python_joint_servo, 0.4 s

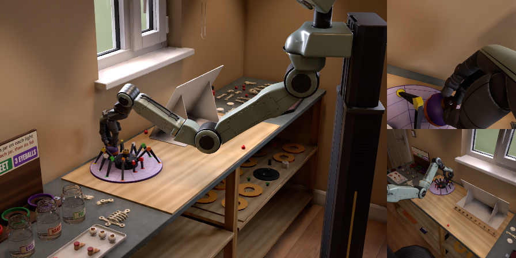R joints 8 46 74 -23 -91 33, 805 -161 92, 0 0 -100, 68 -74 0, 14, tips 13 39 147, 31 72 149, 7 73 149, -14 52 68. Torso joints 479. Base. Camera 282 1857 979, 9 -92 -37, -100 -9 1
arm.servo_j([0.133, 0.808, 1.299, -0.397, -1.580, 0.584])
arm.gripper.move(0.014)
arm.move_thumb(0.013, 0.039, 0.147)
arm.move_index(0.031, 0.072, 0.149)
arm.move_middle(0.007, 0.073, 0.149)
arm.move_ring(-0.014, 0.052, 0.068)
torso.move(0.479)
base.move(0.000, 0.000, 0.000)

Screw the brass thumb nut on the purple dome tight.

arm.servo_j([0.122, 0.822, 1.271, -0.437, -1.596, 0.654])
arm.gripper.move(0.000)
arm.move_thumb(0.030, 0.077, 0.130)
arm.move_index(0.027, 0.053, 0.141)
arm.move_middle(0.007, 0.056, 0.140)
